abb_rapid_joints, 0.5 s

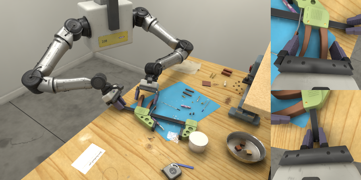R joints 47 54 -64 122 -135 56 30, 500 -174 27, 53 41 -74, 61 -79 0, 20. L joints 65 24 -81 103 47 -54 -150, 539 -48 36, 42 -55 -72, -80 -61 0, 94. Torso joints 420. Base. Camera 1203 -520 723, -68 42 -61, 52 85 0
T_ROB_R: MoveAbsJ [47.4,53.6,-63.7,122.2,-134.8,56.4,29.7], vmax, fine, tool0;
T_ROB_R: g_MoveTo 19.8;
T_ROB_L: MoveAbsJ [65.1,24.0,-81.2,103.3,47.0,-53.8,-149.6], vmax, fine, tool0;
T_ROB_L: g_MoveTo 94.0;
Set_torso [420.4];
Set_base [0.0,0.0,0.0];

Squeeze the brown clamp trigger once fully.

T_ROB_R: MoveAbsJ [47.4,53.7,-63.8,122.3,-134.8,56.3,29.7], vmax, fine, tool0;
T_ROB_R: g_MoveTo 0.2;
T_ROB_L: MoveAbsJ [64.9,23.6,-81.3,104.1,45.9,-54.6,-148.3], vmax, fine, tool0;
T_ROB_L: g_MoveTo 52.5;
Set_base [0.1,-0.1,0.0];
